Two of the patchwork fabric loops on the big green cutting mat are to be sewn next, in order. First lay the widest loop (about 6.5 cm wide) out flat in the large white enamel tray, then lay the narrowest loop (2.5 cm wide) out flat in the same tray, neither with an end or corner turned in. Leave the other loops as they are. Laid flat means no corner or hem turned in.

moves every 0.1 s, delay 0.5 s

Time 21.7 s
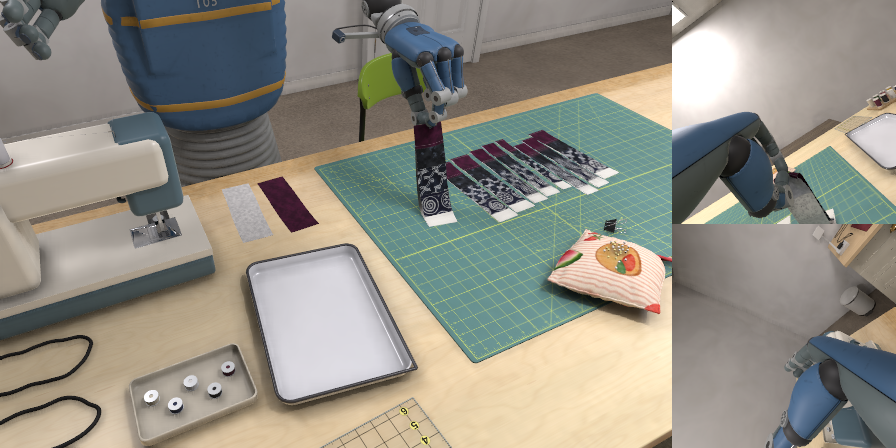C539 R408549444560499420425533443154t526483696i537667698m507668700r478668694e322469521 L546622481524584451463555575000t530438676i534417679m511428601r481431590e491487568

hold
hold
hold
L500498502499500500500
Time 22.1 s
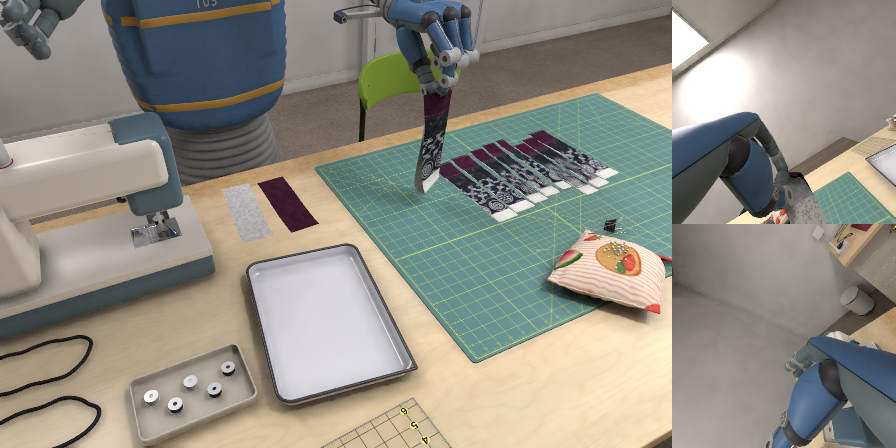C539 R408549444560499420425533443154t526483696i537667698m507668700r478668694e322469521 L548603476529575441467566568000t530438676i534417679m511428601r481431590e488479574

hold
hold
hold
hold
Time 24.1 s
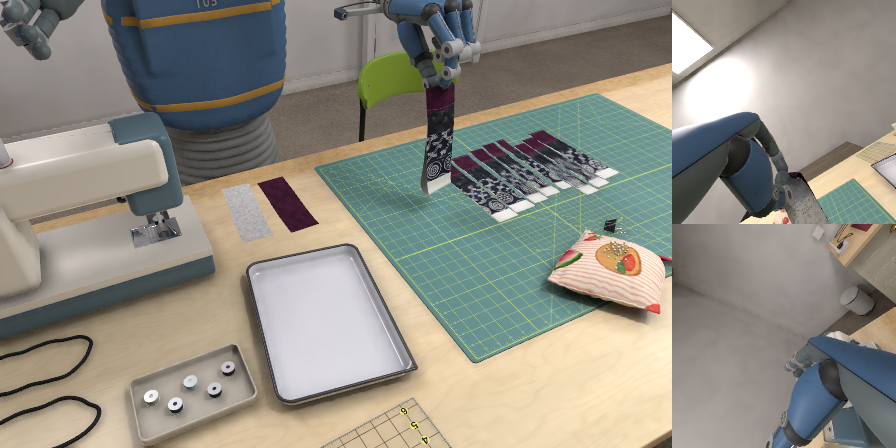C539 R408549444560499420425533443154t526483696i537667698m507668700r478668694e322469521 L548601476530574440467567566000t530438676i534417679m511428601r481431590e488479574

hold
hold
hold
hold
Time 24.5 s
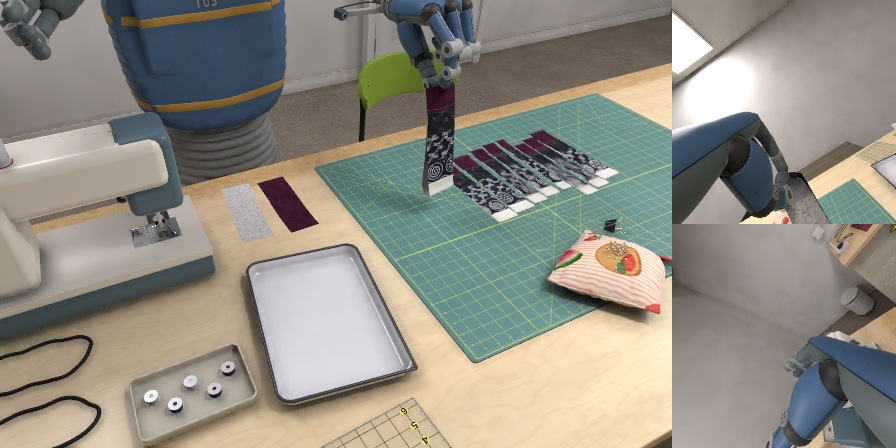C539 R408549444560499420425533443154t526483696i537667698m507668700r478668694e322469521 L548601476530574440467567566000t530438676i534417679m511428601r481431590e488479574

hold
hold
hold
hold
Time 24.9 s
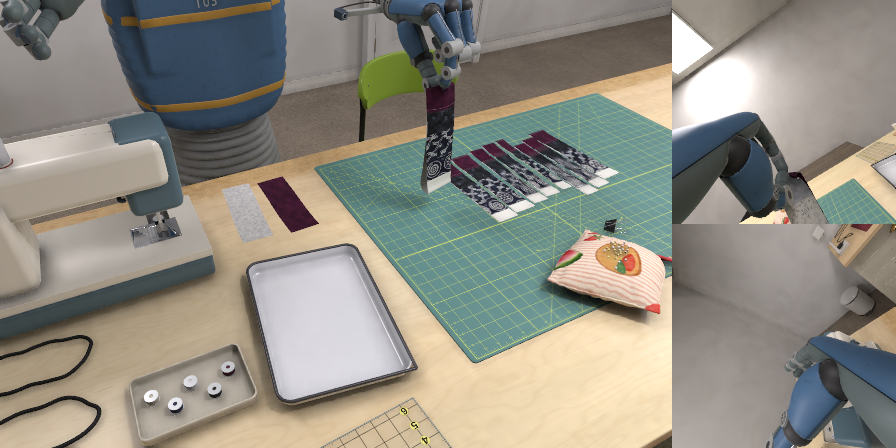C539 R408549444560499420425533443154t526483696i537667698m507668700r478668694e322469521 L548601476530574440467567566000t530438676i534417679m511428601r481431590e488479574

hold
hold
hold
hold
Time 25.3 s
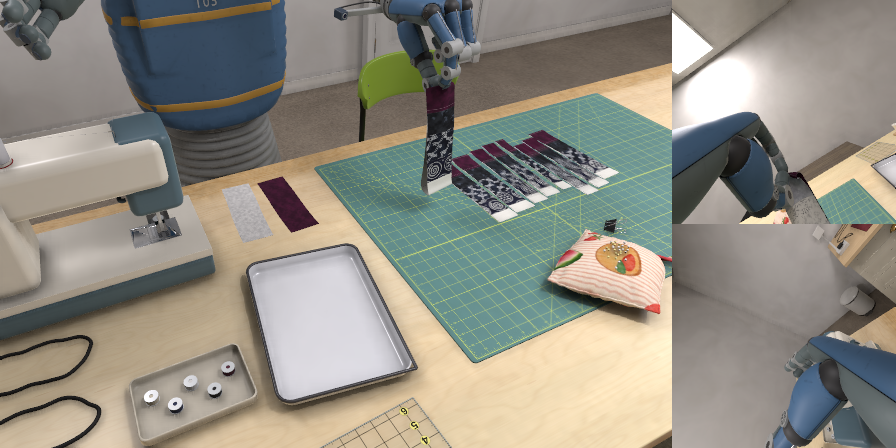C539 R408549444560499420425533443154t526483696i537667698m507668700r478668694e322469521 L548601476530574440467567566000t530438676i534417679m511428601r481431590e488479574

hold
hold
L499499499
L497499495500501500500
L494499489
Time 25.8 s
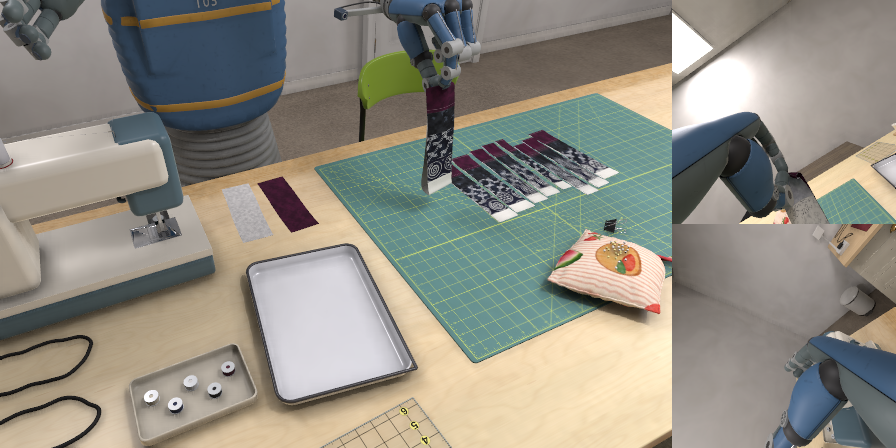C539 R408549444560499420425533443154t526483696i537667698m507668700r478668694e322469521 L548601476530574440467567566000t530438676i534417679m511428601r481431590e488479574

L491499482
L486500474500501500500e495509491
L482499466500501500500e504509493
L479499458501502500500e503512490
L476498451500502500500e500514487
L472499445500503500500e504518485
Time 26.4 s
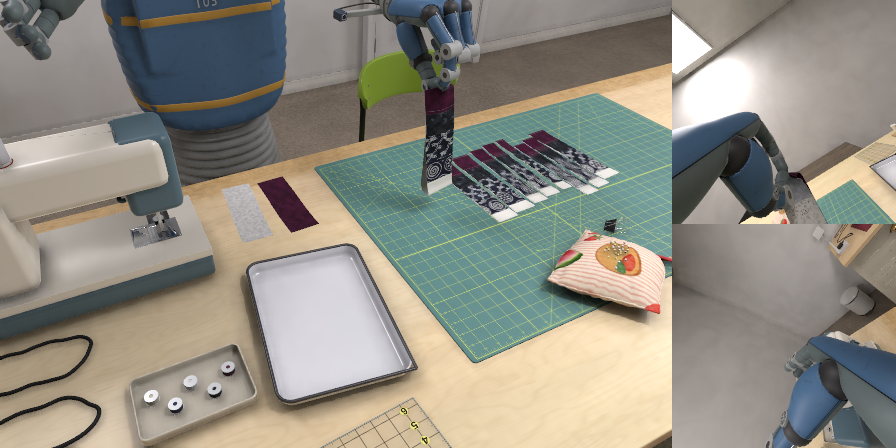C539 R408549444560499420425533443154t526483696i537667698m507668700r478668694e322469521 L547601472529574439468567567000t530438676i534417679m511428601r481431590e487480573

L469500441e502522482
L468499439500503500500e506524481
L468498438499503500500e506527480
L468498438499503500500e504530478
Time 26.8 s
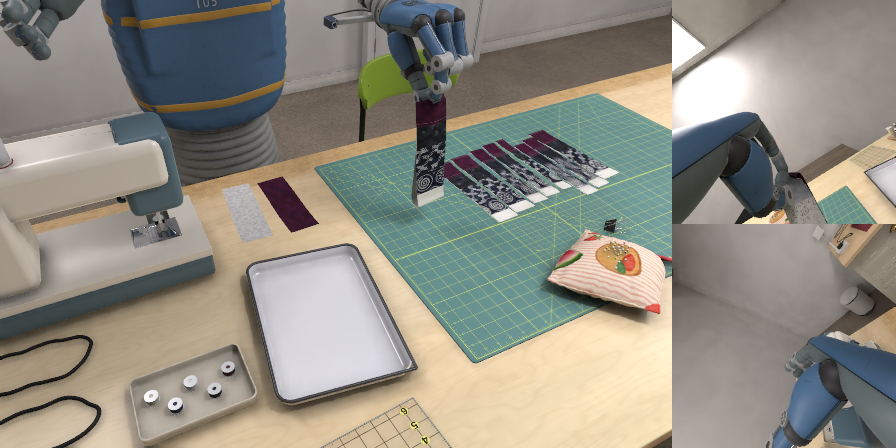C539 R408549444560499420425533443154t526483696i537667699m507668700r478668694e322469521 L541602459528575440469566568000t530438676i534417679m511428601r481431590e486482570

L468499438499503500500e507534477
L468498438499503500500e505537475
L468499438499503500500e509540476
L468498438498504500500e505544474
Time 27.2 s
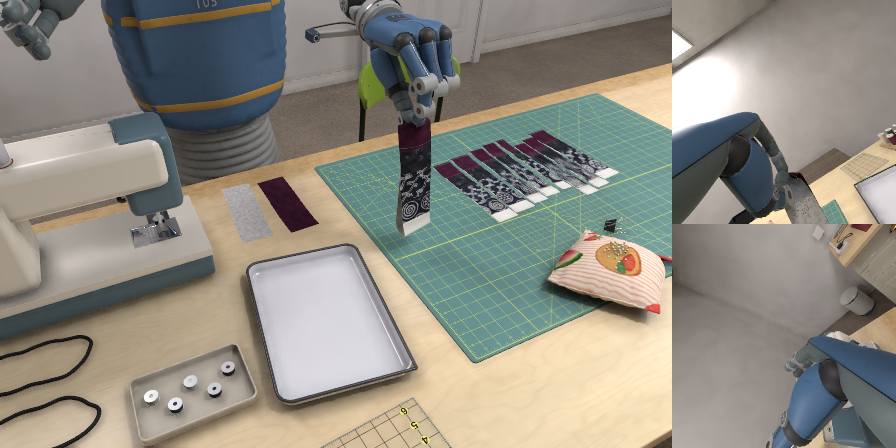C539 R408549444560499420424533443154t526483696i537667698m507668700r478668694e322469521 L532603441526576440470565570000t530438676i534417679m511428601r481431590e486486567

L469499438498504500500e506549474
L470498438e500554472
L469498438498503500500e502560473
L469498441498503500500e502565473
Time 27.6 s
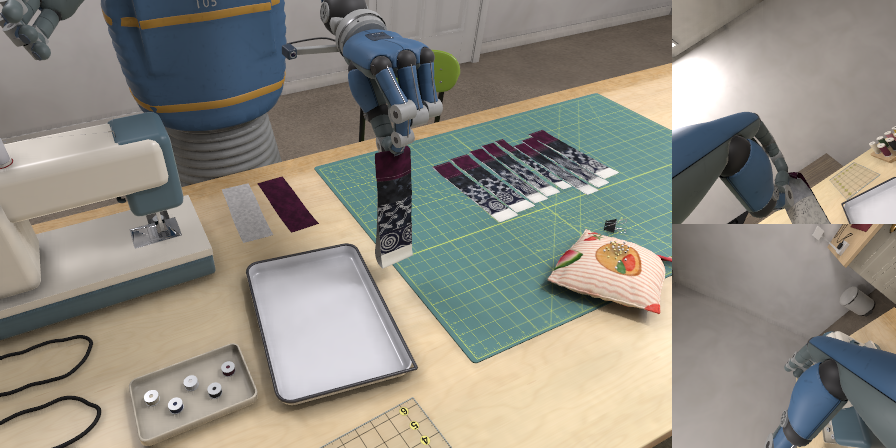C539 R408549444560499420424533443154t526483696i537667699m507668700r478668694e322469521 L520604417524577441472564572000t530438676i534417679m511428601r481431590e487497559

L471498444e501570476
L476498451497503500500e497571477
L479498458e493573479
L483498466e493571485
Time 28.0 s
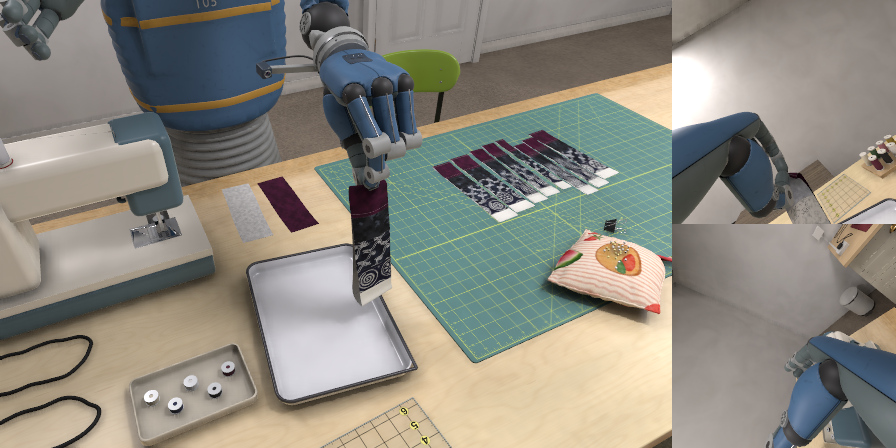C539 R408549444560499420424533444154t526483696i537667698m507668700r478668694e322469521 L511604398522578441474563573000t530438676i534417679m511428601r481431590e486507553

L486497473496502500500e491568488
L490497482e493559490
L494496488e494552493
Le496538496
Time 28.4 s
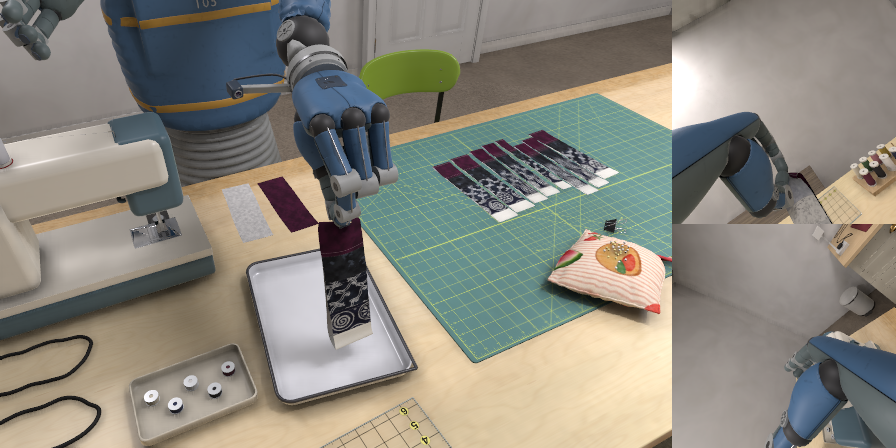C539 R408549444560499420424533444154t526483696i537667698m507668700r478668694e322469521 L501605379520579442476562575000t530438676i534417679m511428601r481431590e484525546

L501498500
hold
hold
hold
